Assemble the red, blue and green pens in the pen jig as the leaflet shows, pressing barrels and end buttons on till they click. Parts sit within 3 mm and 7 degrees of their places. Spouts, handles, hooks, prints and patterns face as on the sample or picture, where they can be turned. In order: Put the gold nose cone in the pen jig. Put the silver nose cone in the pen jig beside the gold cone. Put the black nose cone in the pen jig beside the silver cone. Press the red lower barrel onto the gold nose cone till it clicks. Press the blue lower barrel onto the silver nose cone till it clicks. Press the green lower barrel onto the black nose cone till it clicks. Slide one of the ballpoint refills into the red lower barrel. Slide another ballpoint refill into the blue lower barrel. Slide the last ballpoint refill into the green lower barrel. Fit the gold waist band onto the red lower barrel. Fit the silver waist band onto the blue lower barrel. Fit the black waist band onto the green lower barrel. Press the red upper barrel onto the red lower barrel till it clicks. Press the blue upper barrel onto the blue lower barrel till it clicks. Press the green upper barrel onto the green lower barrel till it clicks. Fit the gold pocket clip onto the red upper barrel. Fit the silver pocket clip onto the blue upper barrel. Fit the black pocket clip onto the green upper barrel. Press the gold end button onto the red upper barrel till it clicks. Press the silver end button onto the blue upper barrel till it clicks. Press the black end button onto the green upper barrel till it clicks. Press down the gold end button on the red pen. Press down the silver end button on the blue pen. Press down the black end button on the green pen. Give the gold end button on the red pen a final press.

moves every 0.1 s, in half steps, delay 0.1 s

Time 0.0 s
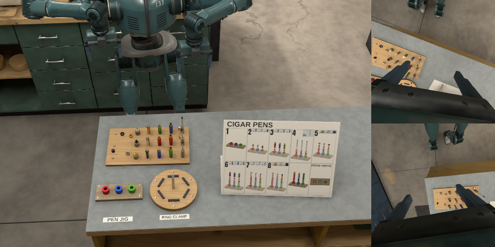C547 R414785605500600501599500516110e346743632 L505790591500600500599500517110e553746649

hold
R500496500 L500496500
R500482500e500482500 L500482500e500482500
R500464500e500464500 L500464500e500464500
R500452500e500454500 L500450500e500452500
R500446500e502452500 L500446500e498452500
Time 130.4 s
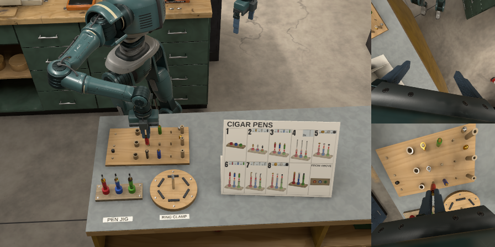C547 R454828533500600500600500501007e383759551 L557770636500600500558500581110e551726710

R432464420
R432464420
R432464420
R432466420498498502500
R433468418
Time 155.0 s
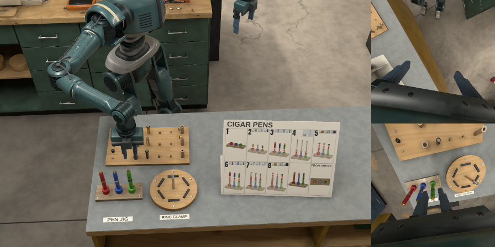C547 R444818504499600495600501503025e385760550 L557770636500600500558500581110e551725710

R517532606
R517534606504500501500
R517534606504500499500
R517534606504502499500
R517534606504502501500
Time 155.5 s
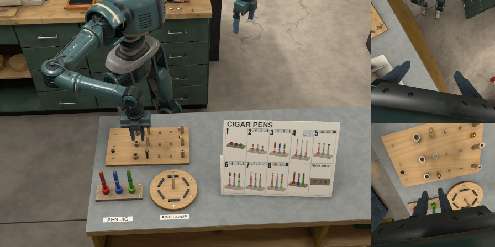C547 R449825531499600496600501502025e378760553 L557770636500600500558500581110e551725710

R517534604504502501500
R518538602
R517544596504500501500
R515546583504500499500e527508486
R510546562
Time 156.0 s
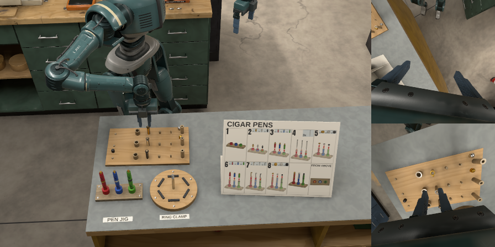C547 R453835557499600499600502501025e381763551 L557770636500600500558500581110e551725710

R506538539
R502530523
R503516509
R500508500
R500504498
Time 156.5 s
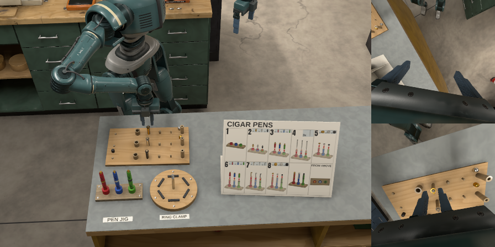C547 R454843565499600499600501501025e386765550 L557770636500600500558500581110e551725710

hold
hold
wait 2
R500510500
R500520500500502502500
R500522500
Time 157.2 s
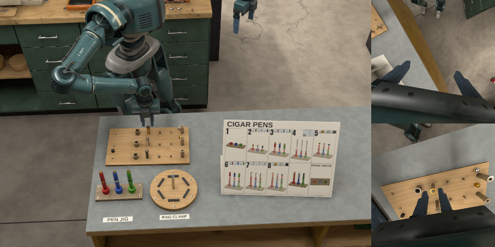C547 R454845565499600500600501501025e386765550 L557770636500600500558500581110e551725710

R500516498
R500508498
hold
hold
R500500500502500500486
hold
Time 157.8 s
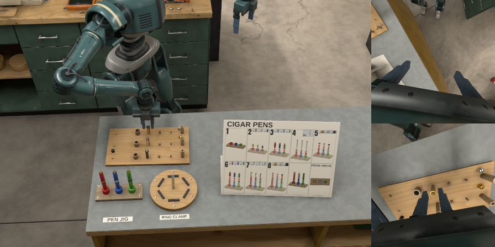C547 R454848565498600499600502500025e388766549 L557770636500600500558500581110e551725710

R500500500
hold
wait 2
R500492500
R500478500
R500454500
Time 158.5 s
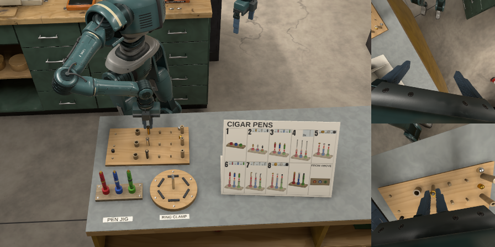C547 R454847565498600500600502500014e387766549 L557770636500600500558500581110e551725710

R498432498
R492414487
R486406471
R474412449500500500500
R463428427
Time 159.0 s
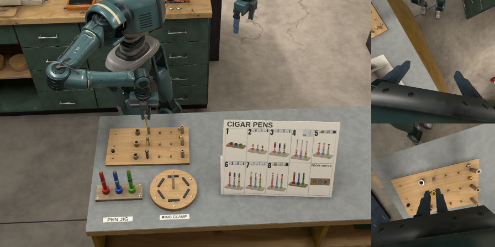C547 R453829562499600500600501500014e381761551 L557770636500600500558500581110e551725710

R456450412500498500500
R453466403
R450474398
R448478396
R450480398498498500500
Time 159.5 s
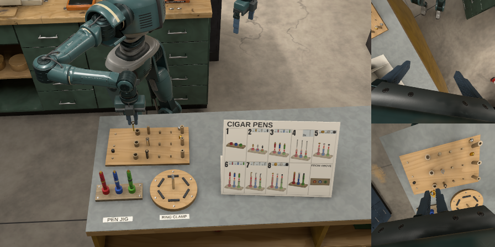C547 R442816540499600501600501501014e370758558 L557770636500600500558500581110e551725710

R450482398
R450482398
R448482398
R450484396500498500500
R450488398
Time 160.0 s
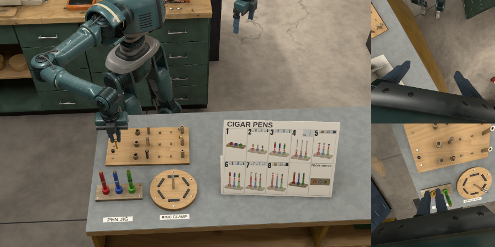C547 R428811513500600501600500501014e370758558 L557770636500600500558500581110e551725710

R456500408
R462512423
R476520447498498502500
R486520471
R496516489
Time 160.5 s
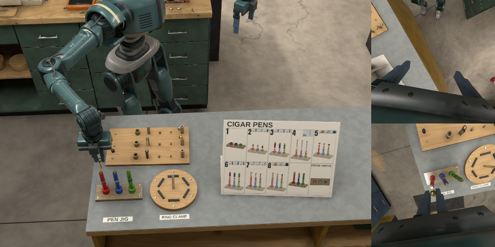C547 R417811492500600502600500503014e377759553 L557770636500600500558500581110e551725710

R501510496
R502506500
hold
R500500500
hold
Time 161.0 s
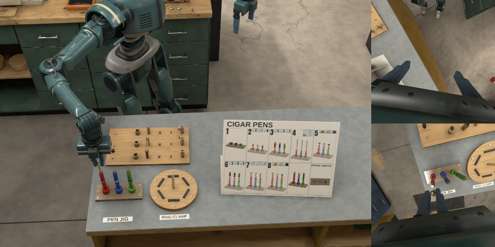C547 R417814491499600501600501503014e378759553 L557770636500600500558500581110e551725710

hold
R498512500494500499500
R496524499488502496500
R496536499
R498540500496500499500
R502538500
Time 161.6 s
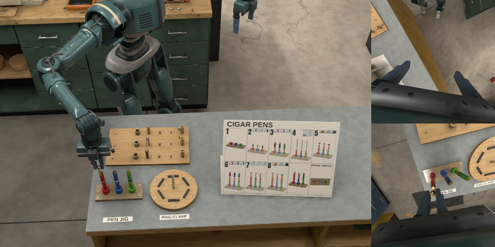C547 R416819490501600495600499502014e375759555 L557770636500600500558500581110e551725710

R502530502
R500522502
R500516500
R500510500
R500508500
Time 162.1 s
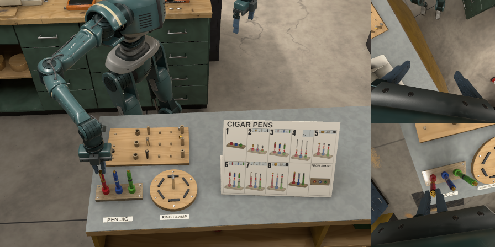C547 R416825490500600495600500503014e375760555 L557770636500600500558500581110e551725710

hold
hold
hold
hold
hold
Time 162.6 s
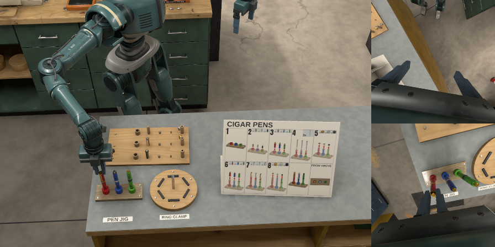C547 R416826491500600495600500503014e375760554 L557770636500600500558500581110e551725710

hold
R500500500500500500511
hold
hold
hold
R500494500
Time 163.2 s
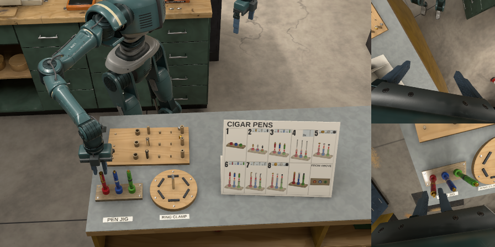C547 R416826491500600495600500503025e375760554 L557770636500600500558500581110e551725710

R502486500
R507476509
R513468522
R527472543
R544488566502502500500
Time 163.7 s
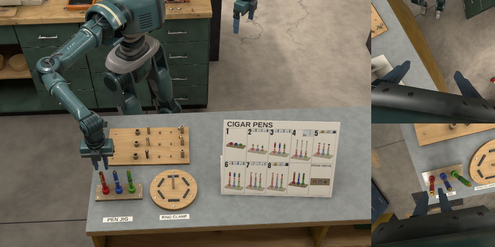C547 R418821494500600495600500503025e374759555 L557770636500600500558500581110e551725710

R555508584504502501500
R560522591
R560528593504500501500
R559532595
R560532593504502501500
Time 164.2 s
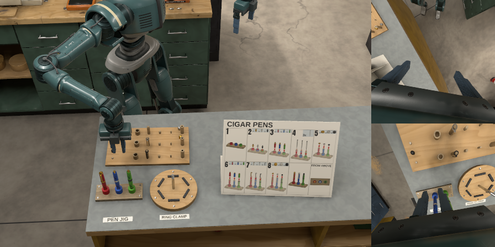C547 R431824513499600496600501502025e371759557 L557770636500600500558500581110e551725710

R562532591504502501500
R560534591
R558538591504500501500
R553542582
R545546568
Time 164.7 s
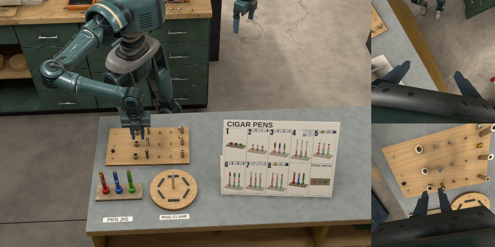C547 R448834539498600499600502501025e377762554 L557770636500600500558500581110e551725710

R532544550502502500500e533512483
R517536529
R508522511
R501514504
R500506500
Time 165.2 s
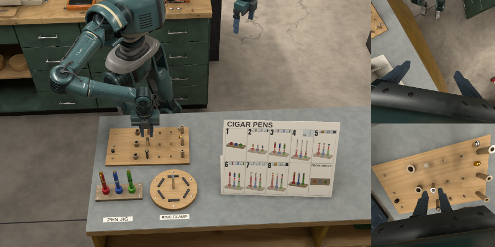C547 R454843549498600500600502500025e385765550 L557770636500600500558500581110e551726710

hold
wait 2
R500510498
R501520496
R500522498
R500516498
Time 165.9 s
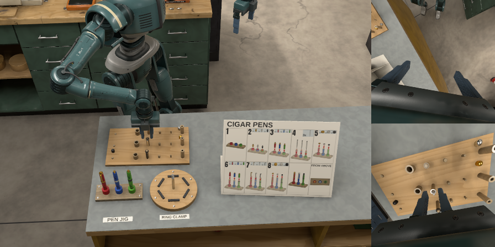C547 R454845548498600500600502500025e385766550 L557770636500600500558500581110e551726710

R500510500
hold
hold
R500500500500500498486
hold
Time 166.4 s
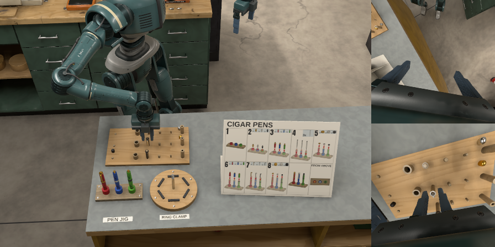C547 R455848548498600500600502500025e386767550 L557770636500600500558500581110e551726710

hold
hold
hold
hold
R500492500
R500480500
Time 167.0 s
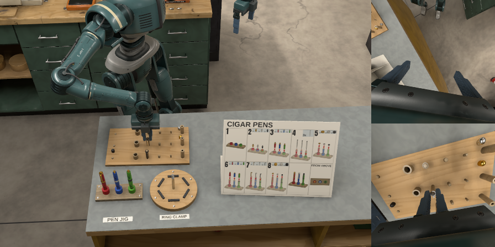C547 R454848548499600500600501500014e385766550 L557770636500600500558500581110e551726710

R500460500
R498440498
R495420491
R491408480
R483412459
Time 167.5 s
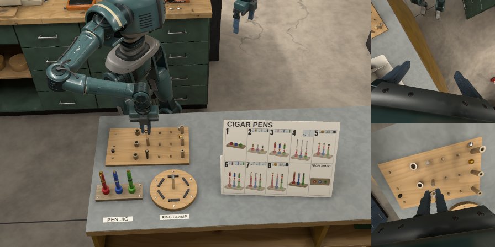C547 R454833547499600500600501500014e382764551 L557770636500600500558500581110e551726710

R476424439
R466440423
R462454413
R459466406
R459472402
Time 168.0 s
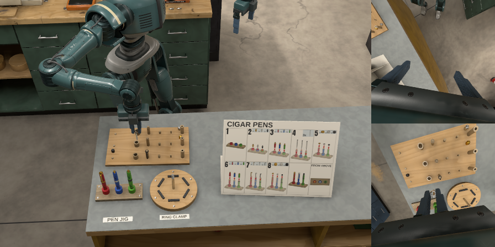C547 R447817531499600500600501500014e377760554 L557770636500600500558500581110e551726710

R457476402
R459478404
R459480404498498502500
R461486404
R463498415
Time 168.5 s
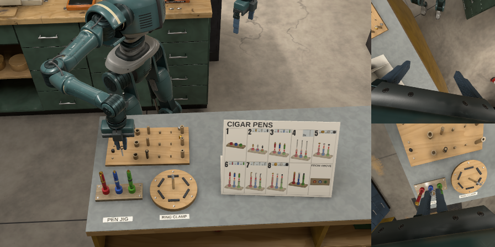C547 R435810504499600501600501501014e379760552 L557770636500600500558500581110e551726710

R471510430
R481518456
R490520476
R497514491
R500508498500500500500
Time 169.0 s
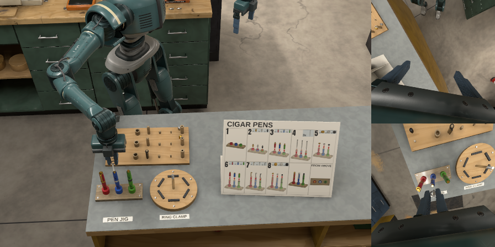C547 R429813491499600500600501501014e385761550 L557770636500600500558500581110e551726710

hold
hold
hold
R498512498494494497500
R496524497490490496500
R496536499494492497500
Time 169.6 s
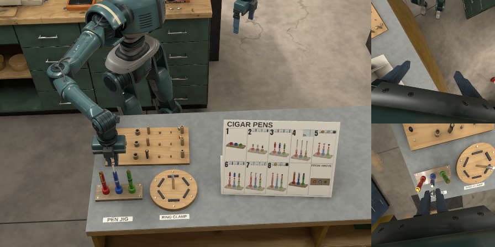C547 R430814491499600500600501502014e384761550 L557770636500600500558500581110e551726710

R498542500
R500540500
R500530502
R500520502
R500514502
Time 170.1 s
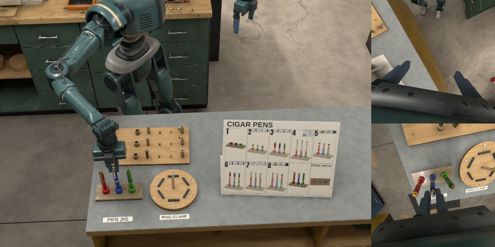C547 R429824491501600497600499506014e382763551 L557770636500600500558500581110e551726710

R502512500
R502508500
R500504500
hold
hold
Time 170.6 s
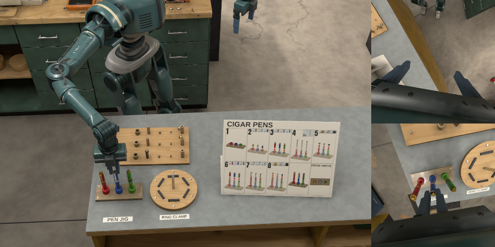C547 R429826491501600497600499506014e383763551 L557770636500600500558500581110e551726710

hold
R500500500500500500511
hold
hold
hold
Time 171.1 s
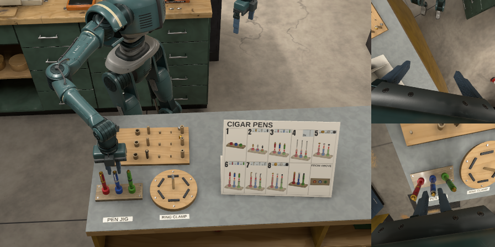C547 R429826491501600497600499506025e383763551 L557770636500600500558500581110e551726710

R500496500
R500488500
R503478505
R510468514
R521472534500502500500
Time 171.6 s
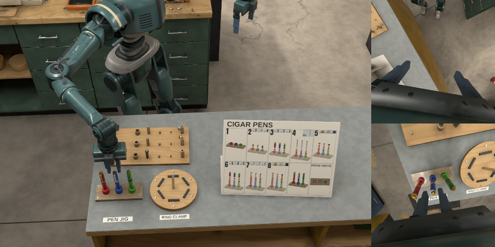C547 R429824491501600497600499506025e382763551 L557770636500600500558500581110e551726710

R535490557502502500500
R544510574504502503500
R551526581504504503500
R553536584
R553542586502504500500e505500495
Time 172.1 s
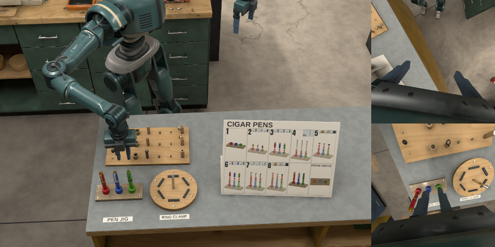C547 R438823506500600497600500504025e380762552 L557770636500600500558500581110e551726710

R549546583504504501500
R550550579
R543554570502502500500
R536550555502502500500
R522544538
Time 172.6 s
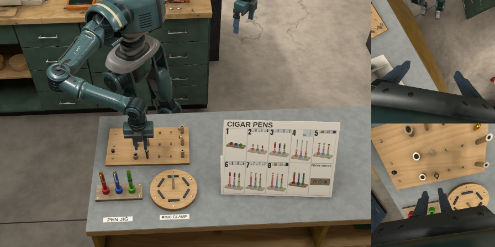C547 R451835527499600499600501501025e383764551 L557770636500600500558500581110e551725710

R513534522
R505522509
R502512502
hold
hold
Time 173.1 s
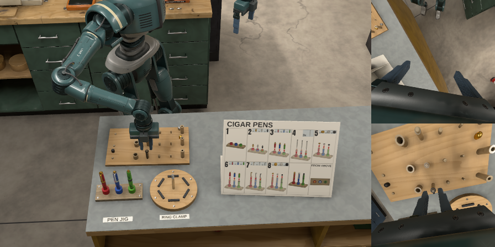C547 R455843532499600500600501501025e386766550 L557770636500600500558500581110e551725710

hold
R500510498
R498520498
R498522498
R500516498
hold
